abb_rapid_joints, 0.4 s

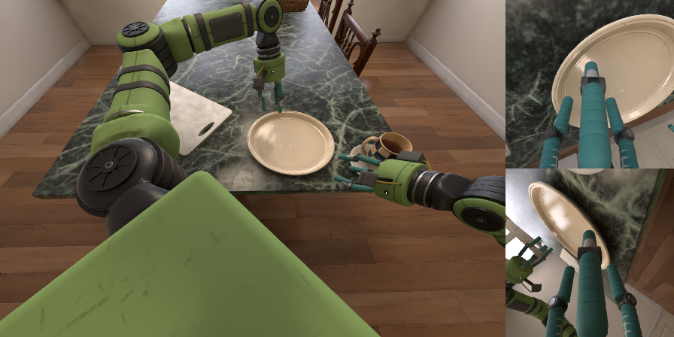R joints 82 45 -87 123 -99 41 -87, 428 28 82, 18 74 -65, -15 -63 -76, 52. L joints 96 64 -91 88 106 -89 74, 490 324 79, -2 -25 -97, 76 -64 15, 52. Torso joints 524. Camera 99 47 457, 37 36 -86, 69 -72 0
T_ROB_R: MoveAbsJ [81.7,45.3,-87.0,123.5,-98.6,41.0,-87.2], vmax, fine, tool0;
T_ROB_R: g_MoveTo 51.9;
T_ROB_L: MoveAbsJ [96.0,63.5,-91.0,88.1,106.2,-89.2,74.1], vmax, fine, tool0;
T_ROB_L: g_MoveTo 51.7;
Set_torso [523.7];

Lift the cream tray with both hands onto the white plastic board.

T_ROB_R: MoveAbsJ [80.0,37.8,-88.0,120.5,-106.6,41.0,-80.0], vmax, fine, tool0;
T_ROB_L: MoveAbsJ [94.6,66.7,-90.7,83.6,107.1,-91.0,66.6], vmax, fine, tool0;
